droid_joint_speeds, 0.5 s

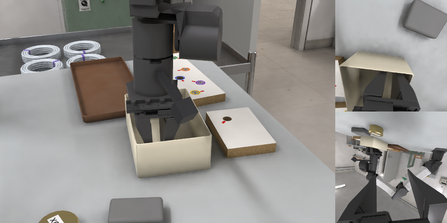R joints 64 -70 166 9 93 -22, 193 -91 125, 48 84 -26, -85 37 -37, 75. L joints 23 35 81 64 86 114, 442 83 24, -3 -7 -100, -100 -2 3, 14. Camera 387 -382 363, 13 86 -49, 99 -16 -1

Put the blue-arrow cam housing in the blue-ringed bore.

[0.00, 0.00, 0.00, 0.00, 0.00, 0.00, 0.00, -0.10, -0.12, -0.31, 0.35, 0.03, -0.44, 0.95]
